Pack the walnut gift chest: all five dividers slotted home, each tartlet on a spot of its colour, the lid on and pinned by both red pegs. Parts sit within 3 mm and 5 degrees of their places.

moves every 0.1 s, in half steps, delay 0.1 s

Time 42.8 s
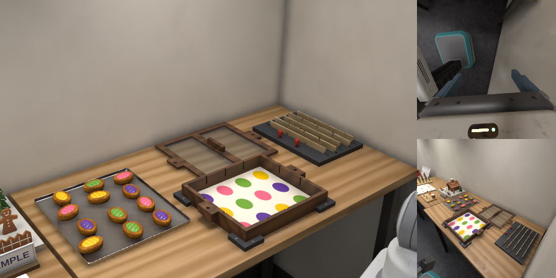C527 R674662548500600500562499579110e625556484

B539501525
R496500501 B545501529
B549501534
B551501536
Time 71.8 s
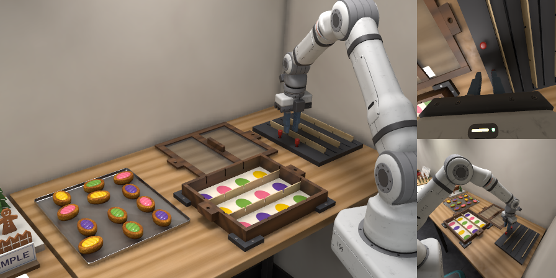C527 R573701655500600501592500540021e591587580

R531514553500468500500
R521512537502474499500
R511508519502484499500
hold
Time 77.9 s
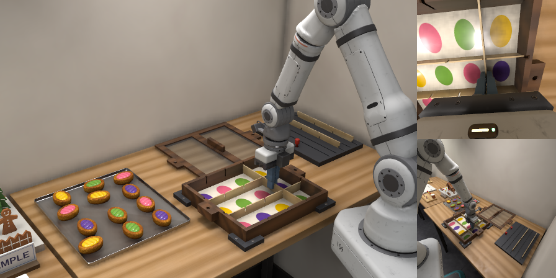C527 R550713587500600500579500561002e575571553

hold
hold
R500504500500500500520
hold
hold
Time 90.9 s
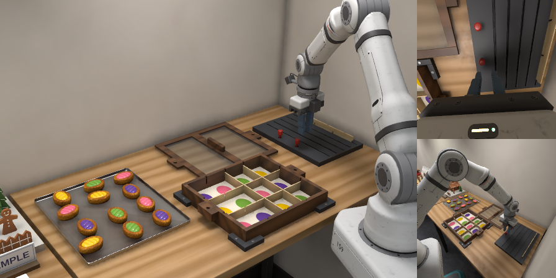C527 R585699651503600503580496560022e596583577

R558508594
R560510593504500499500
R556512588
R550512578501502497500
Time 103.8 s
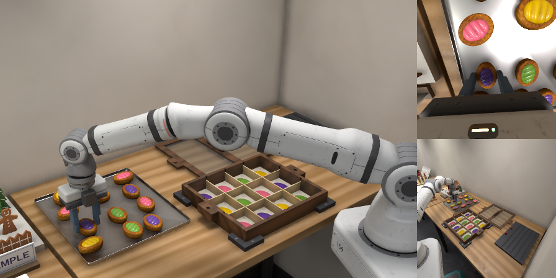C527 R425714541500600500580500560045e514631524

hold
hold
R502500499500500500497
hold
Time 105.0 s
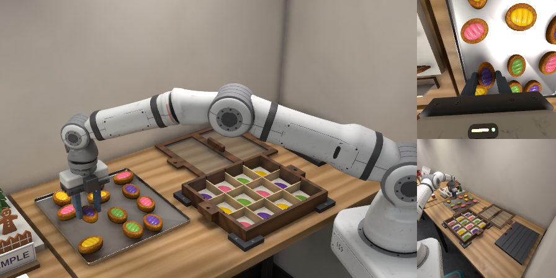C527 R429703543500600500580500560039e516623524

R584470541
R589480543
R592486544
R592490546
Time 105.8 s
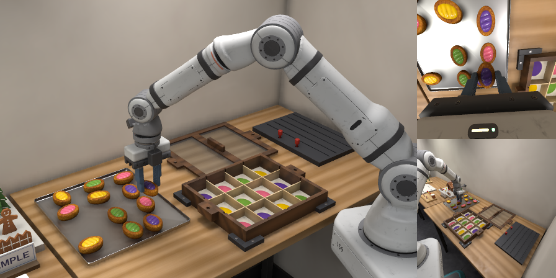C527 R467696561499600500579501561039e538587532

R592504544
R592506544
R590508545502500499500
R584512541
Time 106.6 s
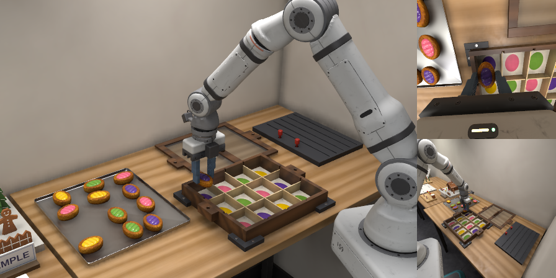C527 R501700577499600501579500561039e556575540

hold
hold
hold
hold
R499512503
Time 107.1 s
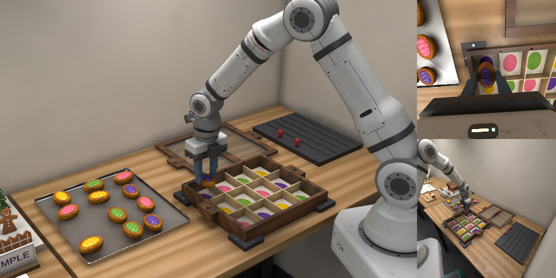C527 R502700577499600501579500561039e556575541

R497528503
R497538503
R498538501
R500534500
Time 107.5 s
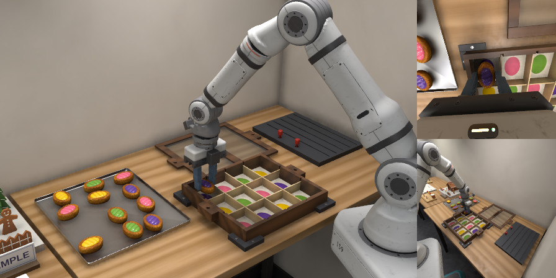C527 R502707578499600501579500561039e554577542

R502530499
R500522500
R500514500
R500506500
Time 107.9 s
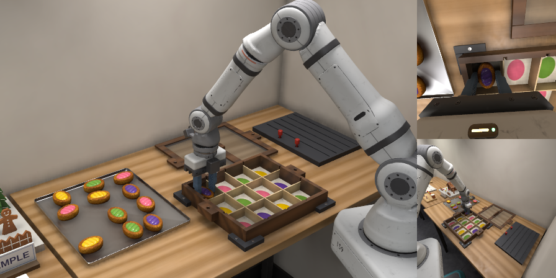C527 R502712578499600501579500561039e551581544

hold
hold
hold
R501500497500500500508
hold
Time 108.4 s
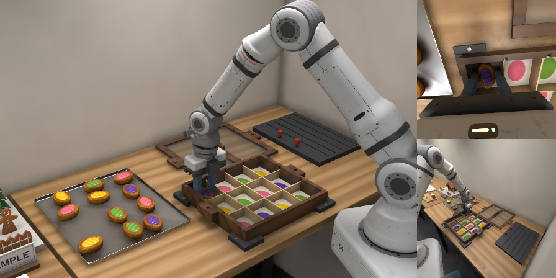C527 R502713578499600501579500561039e550581545

hold
hold
R500498500
R500490500
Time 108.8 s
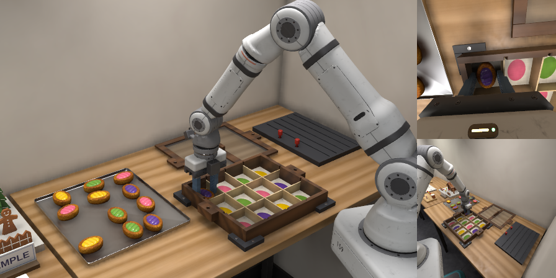C527 R502713577499600501579500561046e550581545

R500482500
R500476500
R500470500
R500464500
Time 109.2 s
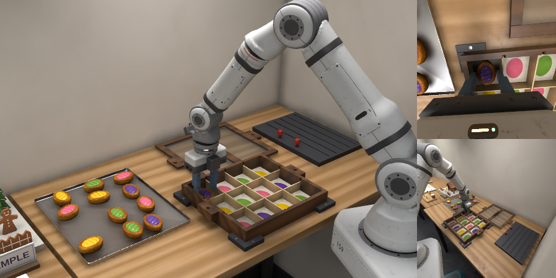C527 R502709577499600501579500561047e552580544

R497460499
R479460495500502500500
R456464488500504500504
R437478484
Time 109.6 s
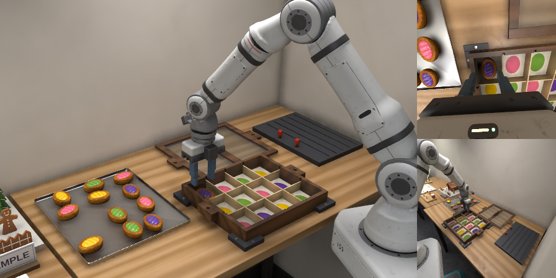C527 R499700577499600501580500560047e555576541

R426492481500504500500
R421502481500506500500
R421508479500506500500
R421512481498506501500
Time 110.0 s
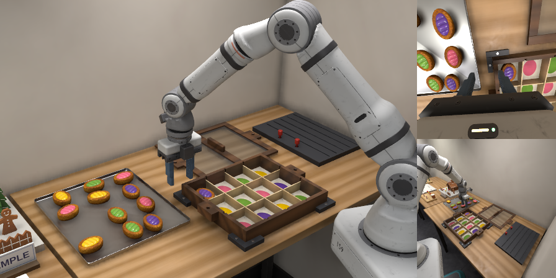C527 R483699573500600501582500557051e548580538

R424516482498506501500
R428520481500504500500
R435524483500504500500
R451522487500504500500
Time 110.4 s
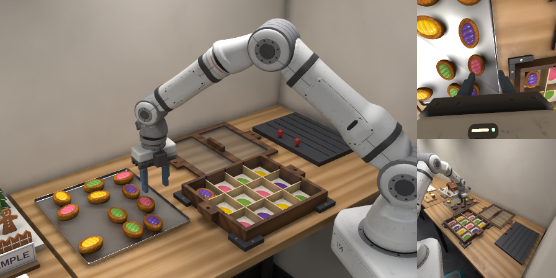C527 R466703569500600500584500554051e538590537

R473518495
R489508498499502503500
R497502499
R500500500500500500500
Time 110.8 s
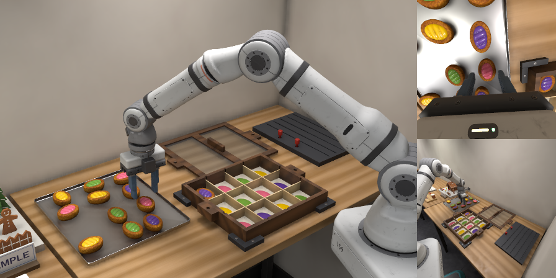C527 R460706568500600500585500552051e533597537

hold
hold
R502512499
R504526499500498500500
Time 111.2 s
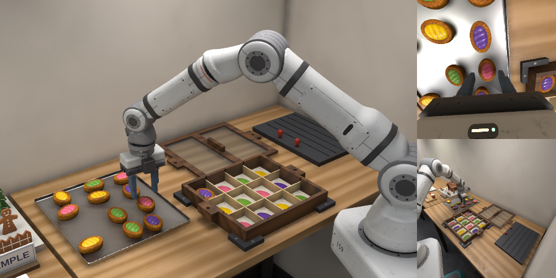C527 R460706567500600500585500552051e532597537

R502530499
R500526500500500500497
R502520499
R502516499
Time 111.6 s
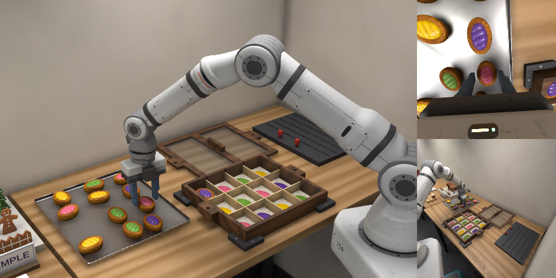C527 R461712567500600500585500553048e531599538

R500510500501500502497
hold
R500500500500500500497
hold
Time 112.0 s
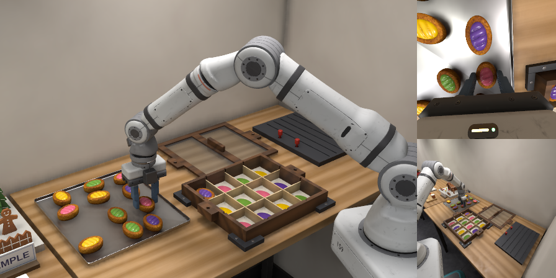C527 R461714567499600500585500553045e530600538

hold
R500500500500500500497
hold
R500498500
R500490500500500500497
R500478500
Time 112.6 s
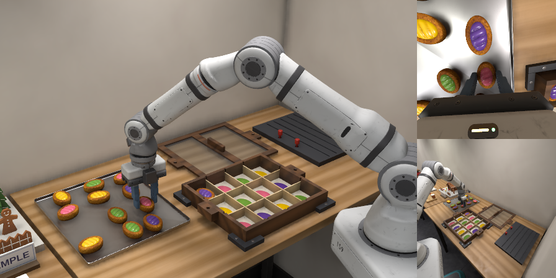C527 R461714567500600500585500553042e530600538

R500464500
R504454499
R523448492500498500497
R546448486
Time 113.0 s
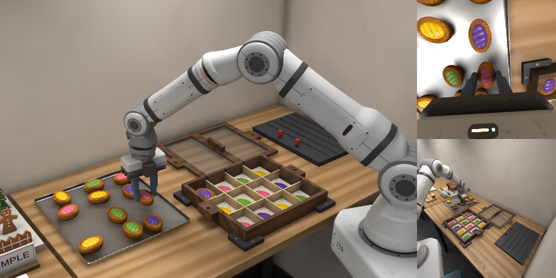C527 R461707567500600500585500553040e533596537

R569458478500498500500
R585470470500496500500
R591482468500496500500
R593488470500496500500
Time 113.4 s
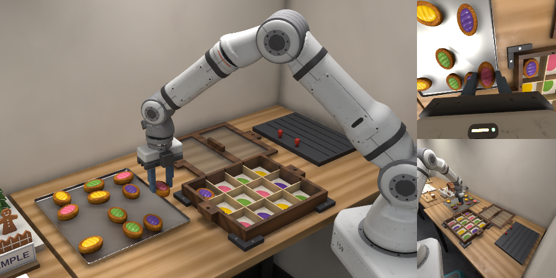C527 R475698562499600500584500555039e543583533

R593492470
R594494467499498498500
R594498467499496498500
R593502470
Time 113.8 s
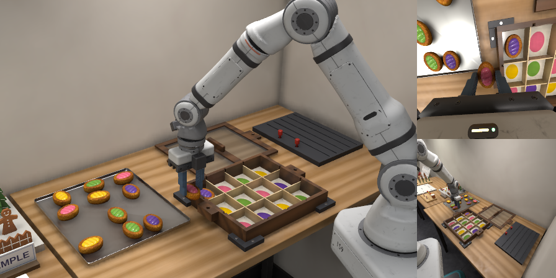C527 R495696555499600500582501557039e555571529

R593506470500496500500
R593508470
R585512470499496498500
R574516474
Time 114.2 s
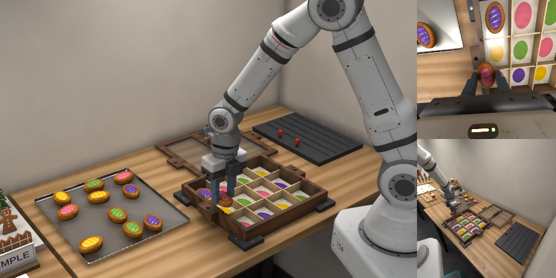C527 R516697548499600501581501559039e567564525

R551516482502498499500
R530512489502498499500
R515506495
hold
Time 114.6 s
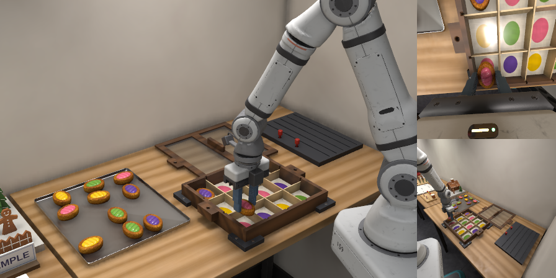C527 R527700544499600501580500561039e571561523

hold
hold
R498514501
R497528499
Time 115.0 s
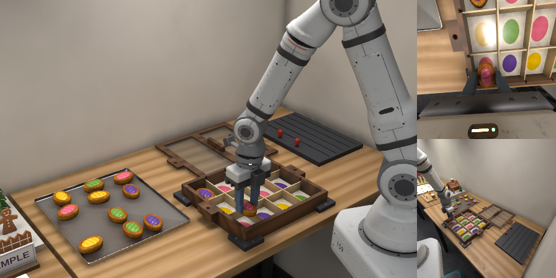C527 R528701544499600501579500561039e571561523

R497536499
R500536500
R500532500
R500528500
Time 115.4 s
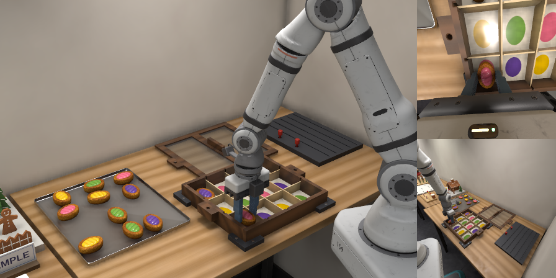C527 R528709543500600501579500561039e564565526

R500520500
R500514500
R500506500
R500502500
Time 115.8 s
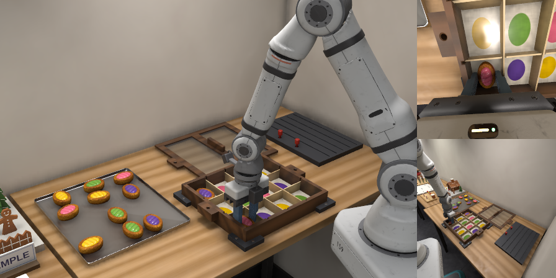C527 R528713543500600501579500561039e560568528

hold
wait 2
R501500502498500501508
hold
R500500500500500500500
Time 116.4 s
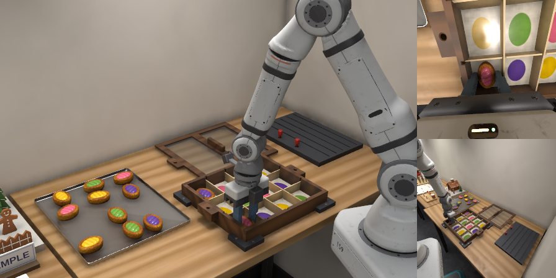C527 R528713544499600501579500561039e560568528

hold
R502498499
R502492499
R500484500
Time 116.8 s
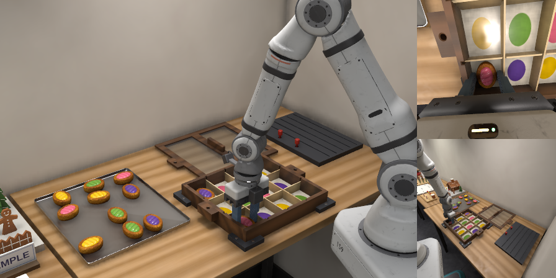C527 R528713544499600501579500561047e560568528

R500474500
R500468500
R500464500
R496462499500498500500
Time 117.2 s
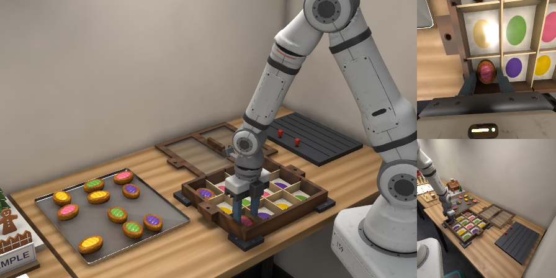C527 R528708544499600501579500561047e564565526

R474462498500490500500
R448466497500480500504
R422476495500470500500
R408488496500464500500
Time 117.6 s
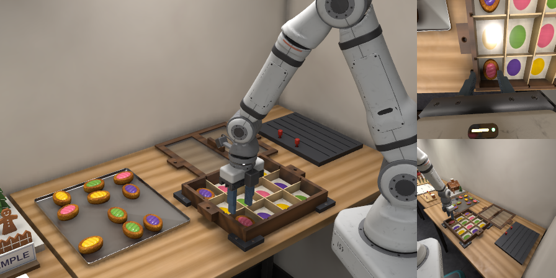C527 R522700543499600501574500567047e568562523

R403498496500462500500
R403502496500462500500
R403502496498464501500
R403504494498464501500
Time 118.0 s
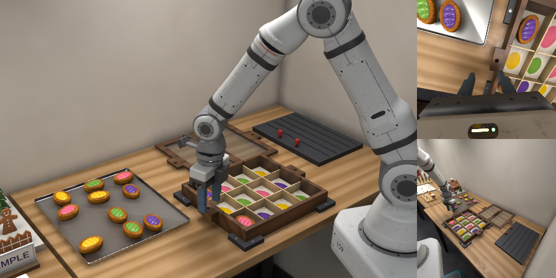C527 R502699543500600501553500585051e558568523

R403508496500462500500
R403512496500462500500
R403514496500464500500
R405514495499464503500
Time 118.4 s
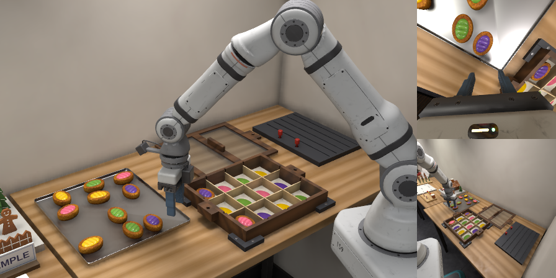C527 R480700542500600500527500596051e545578523

R411518495499462503500
R425520497501464502500
R446518498500470500500
R468512499500478500500
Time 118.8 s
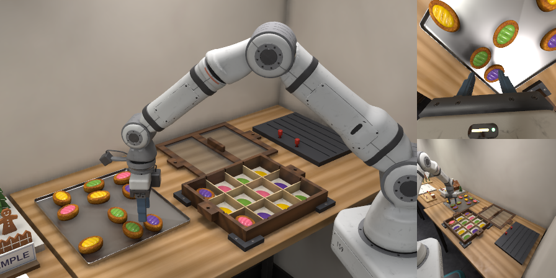C527 R461704541500600500500500600051e533590523

R485506501
hold
hold
hold
hold
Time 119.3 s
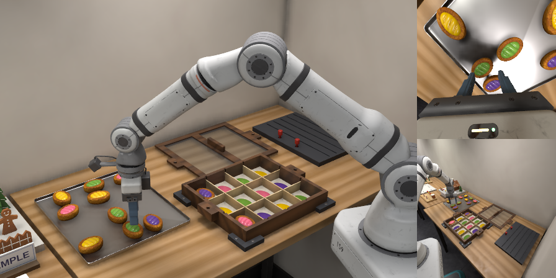C527 R456706541500600500490500599051e530594523

R499498498500508500500
R499498496500520500500
R499500496500528500500
R499500496500532500500
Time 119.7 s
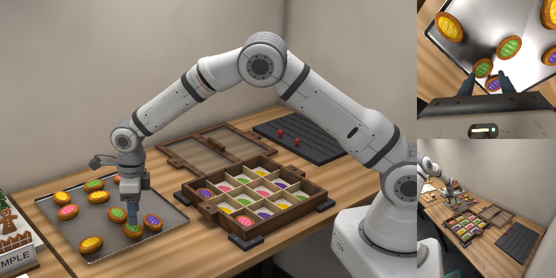C527 R456706540500600500500500600051e530594523

R499500496500534500500
R499498496500534500500
R499498498500534500500
R499498498500534500500
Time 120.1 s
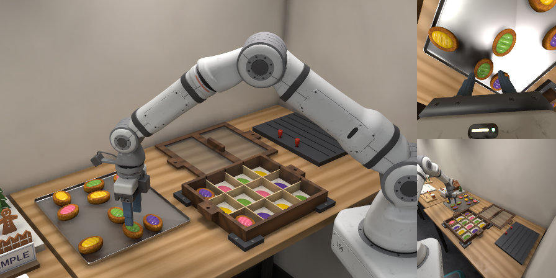C527 R456706540500600500525500597051e530594523

R499500496500534500500
R499500496500536500500
R499500496500536500500
R499500496500534500500
